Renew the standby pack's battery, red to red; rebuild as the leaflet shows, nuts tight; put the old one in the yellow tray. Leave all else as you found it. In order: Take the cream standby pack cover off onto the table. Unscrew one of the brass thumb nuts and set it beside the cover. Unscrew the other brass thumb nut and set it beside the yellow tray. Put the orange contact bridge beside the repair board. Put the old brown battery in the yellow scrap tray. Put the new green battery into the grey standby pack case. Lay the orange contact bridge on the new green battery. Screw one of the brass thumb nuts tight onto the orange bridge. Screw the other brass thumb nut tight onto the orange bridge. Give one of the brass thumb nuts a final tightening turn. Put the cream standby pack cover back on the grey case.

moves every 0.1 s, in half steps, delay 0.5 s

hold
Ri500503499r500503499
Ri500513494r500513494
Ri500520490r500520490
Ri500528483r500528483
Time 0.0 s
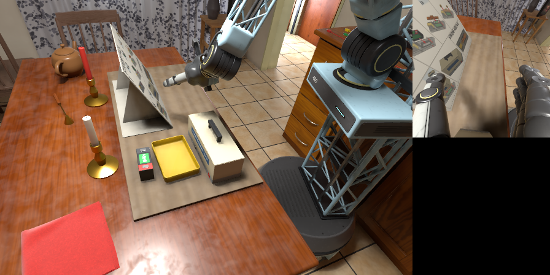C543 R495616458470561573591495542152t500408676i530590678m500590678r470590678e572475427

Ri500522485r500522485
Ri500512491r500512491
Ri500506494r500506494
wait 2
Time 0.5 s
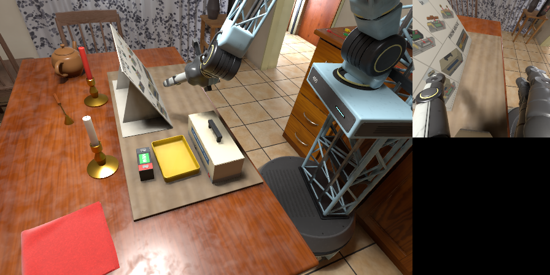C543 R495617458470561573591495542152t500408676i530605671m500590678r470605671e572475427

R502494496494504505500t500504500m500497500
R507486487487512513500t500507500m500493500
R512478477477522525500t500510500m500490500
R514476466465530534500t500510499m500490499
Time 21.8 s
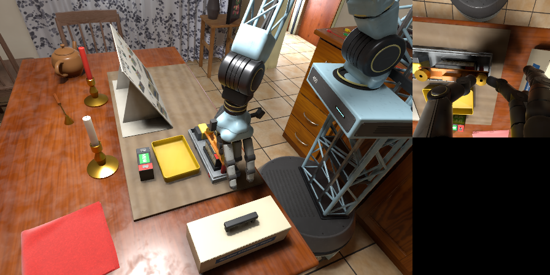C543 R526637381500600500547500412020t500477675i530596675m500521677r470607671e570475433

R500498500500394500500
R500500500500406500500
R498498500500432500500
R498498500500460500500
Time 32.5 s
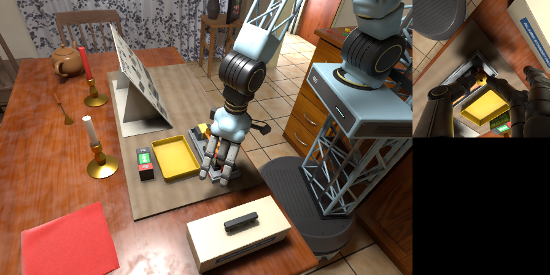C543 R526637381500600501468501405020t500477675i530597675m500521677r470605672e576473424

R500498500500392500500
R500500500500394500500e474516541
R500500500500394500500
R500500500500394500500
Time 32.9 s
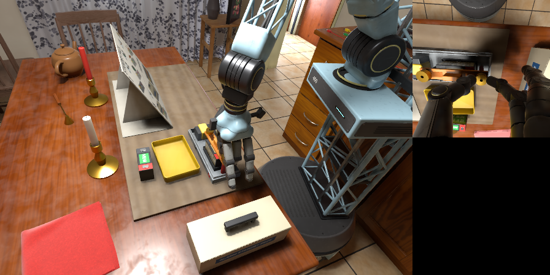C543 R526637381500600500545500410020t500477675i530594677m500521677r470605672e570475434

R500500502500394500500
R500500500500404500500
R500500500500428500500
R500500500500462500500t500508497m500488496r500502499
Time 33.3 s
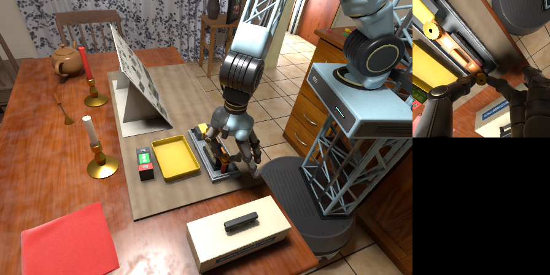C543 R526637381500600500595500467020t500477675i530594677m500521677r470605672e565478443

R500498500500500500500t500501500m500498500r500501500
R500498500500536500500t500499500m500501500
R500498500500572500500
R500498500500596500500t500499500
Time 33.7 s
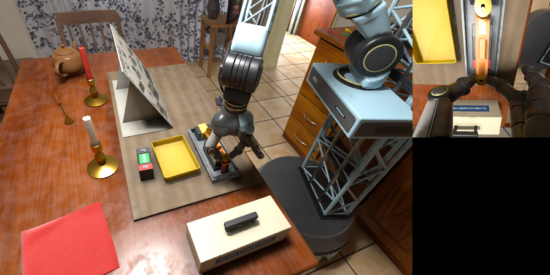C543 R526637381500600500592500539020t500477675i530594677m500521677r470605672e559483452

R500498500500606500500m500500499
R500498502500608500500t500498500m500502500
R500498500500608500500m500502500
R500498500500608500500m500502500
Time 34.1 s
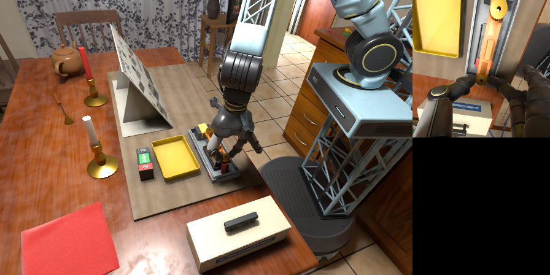C543 R526637381500600500589500545023t500476676i530594677m500523678r470606672e559483453

R500498500500608500500t500498500i500509496m500501500r500506496
R500500502500610500500i500517491r500512491
R500500500500610500500i500517490r500509494
R500500500500610500500t500499500i500515490r500512490
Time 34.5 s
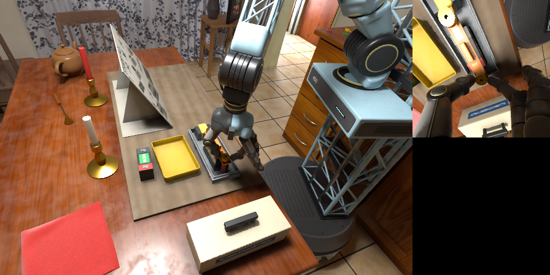C543 R526636381500600500597500476026t500475676i530594677m500524677r470605672e564478444

R502498500500612500500i500513490r500510492
R502498500500612502500i500512491r500510491
R502498500500612502500i500508493
R500500500500610500500
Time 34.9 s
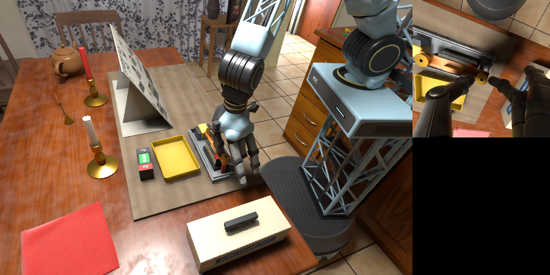C543 R526636382500600500543500410030t500473676i530606671m500526678r470610669e571474433

R500500500500610500500i500502498r500502498
R500500500500610500500
R502502500500612500500
R500504500500612500500t500502500m500499501
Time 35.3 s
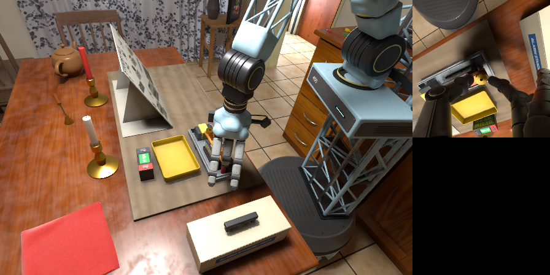C543 R526636381500600500475500403030t500472676i530620661m500526678r470621660e576473426

R500502500500610500500t500505500m500496501
R500500500500606500500m500496500
R500500502500582502500t500505500m500494500
R500500500500552502500t500502499m500496498
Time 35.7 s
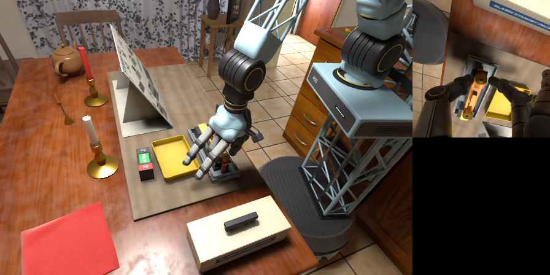C543 R526636381500600500414500449030t500472676i530624657m500526678r470624657e581472417

R500500500500510500500t500507497i500495504m500489496r500497503
R500500500500474500500t500512496i500493506m500482493r500494505
R500500502502434500500t500513495i500493506m500479492r500493506
R500498500502404500500t500513495i500492506r500492506
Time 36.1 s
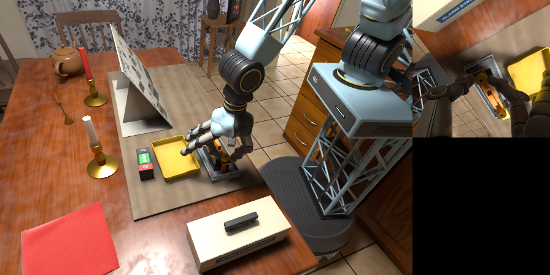C543 R526637381501600500403501525025t500475676i530625657m500523678r470624657e585472409

R500498500500390500500i500492506r500492506
R500498502500386500500i500492506r500492506
R500498502500388500500i500492505r500492505
R500500500500388498500i500492505r500492505
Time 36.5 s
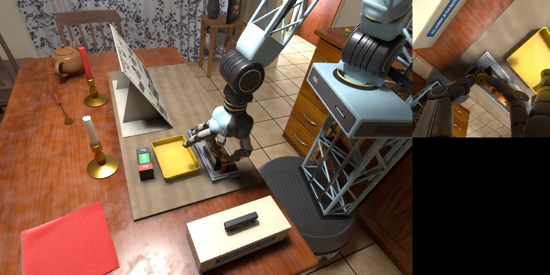C543 R526637381500600500408500539021t500476676i530621660m500521678r470622659e586472407

R500498500500388498500i500492505r500492505
R500498500500388498500i500492505r500492505
R500498500500390500500i500492504r500492504
R500500500500390500500i500495502r500492504
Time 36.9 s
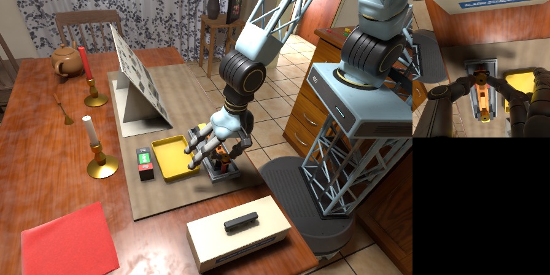C543 R526637381499600500405500468020t500477675i530612667m500521678r470613666e582472415

R500498500500388500500
R498498500500388500500i500497501r500496502
R500500500500388500500
R500500500500390500500
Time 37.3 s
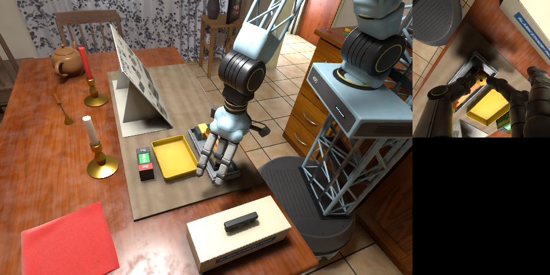C543 R526637381500600500457500410020t500477675i530603673m500521678r470603672e576473424

R500498500502390500500
R500498500502392500500
R498500500500394498500
R498500500500394498500
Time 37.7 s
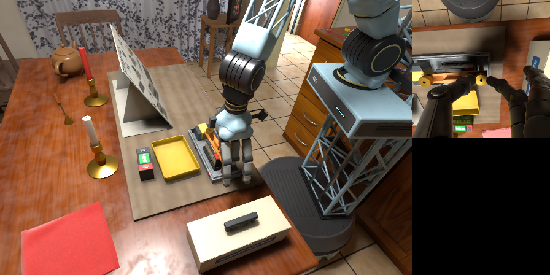C543 R526637381500600500534500406020t500477675i530597675m500521678r470596676e571474433

R498500502500394500500
R500498500500396500500
R500500500500414500500
R498500500500438500500
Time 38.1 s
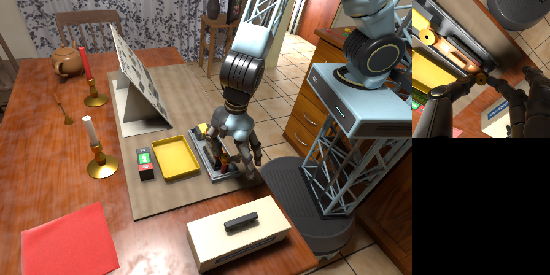C543 R526637381500600501591501458020t500477675i530595676m500521678r470595676e566477442

R500498500500466500500
hold
hold
R500500500500516500500t500511496m500482493
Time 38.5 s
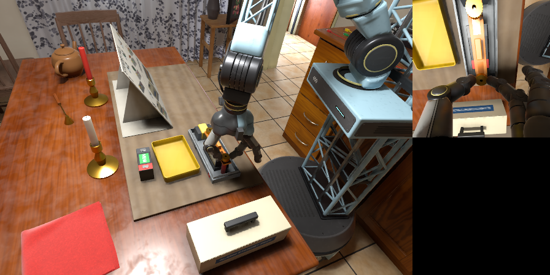C543 R526637381500600501595500531020t500477675i530595676m500521678r470595676e559482452

R500500500500536500500t500505498m500492497
R500498500500566500500t500499500m500500501
R500496500500592502500m500501500
R500496500498606502500t500499500
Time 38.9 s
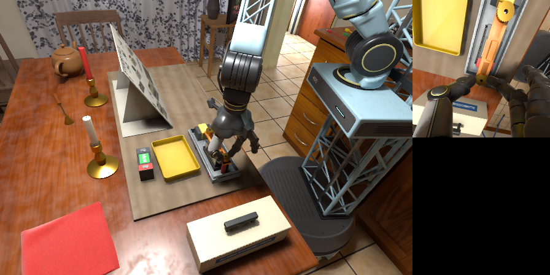C543 R526637381500600501582499558020t500477675i530595676m500521678r470595676e557485456

R502498500498606500500t500499500m500500499
R500498502500606500500t500498500m500501499
R500498500500606500500t500497500m500502500
R500498498500608500500m500502500
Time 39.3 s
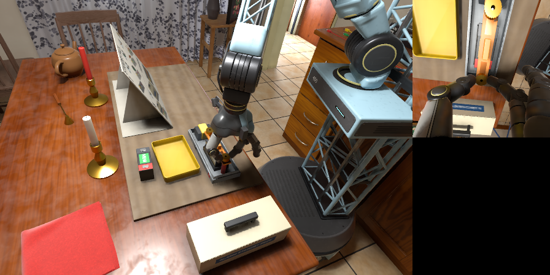C543 R526637381501600501593499536022t500477675i530595676m500522678r470595676e559483453

R500500502500610500500t500499500i500505497r500505497
R500500502500612500500t500499500i500515492r500516491
R502500500500612500500i500517491m500501500r500520488
R502500500500610500500i500521487r500519488
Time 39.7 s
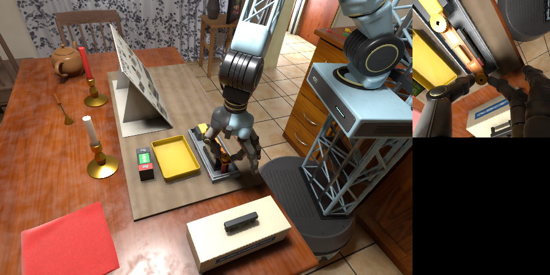C543 R526636382500600500593500463025t500475675i530595676m500524678r470595676e565478443

R500500500500610500500t500499500i500516489r500515489
R500498500500612500500i500511491r500510492
R500498500500612500500r500507495
R500500500500610500500i500503497
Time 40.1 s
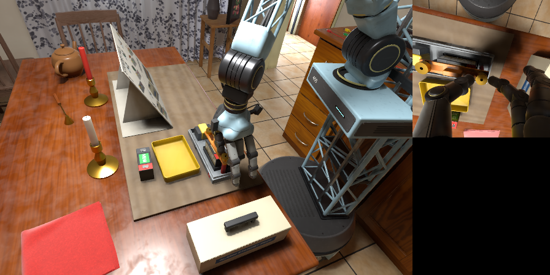C543 R526636381500600500540500408029t500473675i530600673m500525678r470600673e571474434

R502500500500610500500i500503497
R502500500500612500500
R500502500500612502500i500504496
R500504500500610502500t500503500m500496500
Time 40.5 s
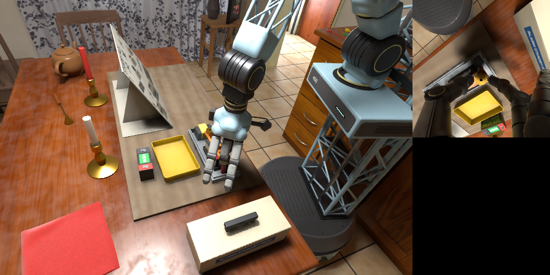C543 R526636381500600500462500407031t500472675i530622659m500526678r470621660e576472425

R500502500500610500500t500504500m500495500
R500500502500590500500
R500498500500562500500t500504500m500495500
R502500500500522500500t500500501m500499499
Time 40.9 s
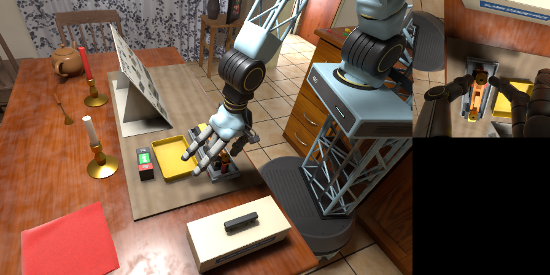C543 R526636381501600500407500462031t500472675i530620661m500526678r470625657e581472417

R500500500500486500500t500505499i500503497m500491497r500498501
R500500502502444500500t500509496i500499501m500483493r500495505
R500500500502410500500t500512495i500495504m500479492r500493506
R500500500500392500500i500493505r500492506
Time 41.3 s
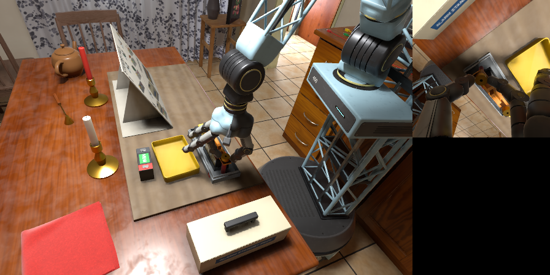C543 R526637381500600500406500535025t500475675i530620661m500523678r470625657e585472408

R500498500500388500500t500511496i500493505m500479492r500492506
R500498500500388500500i500493505r500492506
R500498500500388498500t500512496i500492505r500492505
R500498500500388498500m500480493r500492505
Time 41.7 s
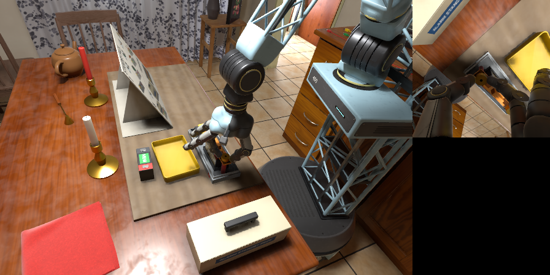C543 R526637381500600500405500531022t500476676i530619662m500521678r470622659e585472409

R500500500500390500500r500492505
R502500500500390500500i500495502r500492505
R500500502500388498500i500495502r500492504
R500500502500388498500i500495503r500495502
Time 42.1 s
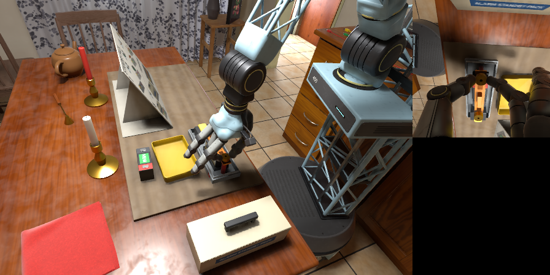C543 R526637381500600501411500455021t500477675i530611668m500521677r470613666e581472417

R500500502500388500500i500494503r500497501
R500500500500390500500r500496502
R500500500500390500500i500498501
R500500502500390500500i500498500r500497501
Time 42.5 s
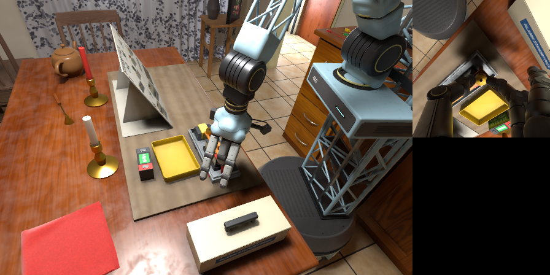C543 R526637381499600500469500405021t500477675i530603672m500520678r470603672e576473425

R500500500500392500500
R500500500502394500500e474518539
R498500500502394500500
R500500500500394500500
